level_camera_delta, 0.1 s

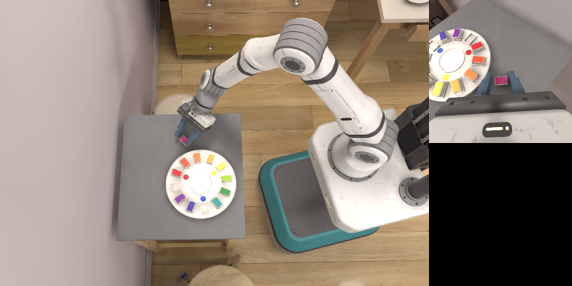R -103 1231 446, -44 75 -50, -74 0 67, 38. Base. Camera 2072, 0 95 33, 100 0 0

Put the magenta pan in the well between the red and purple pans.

R500503500
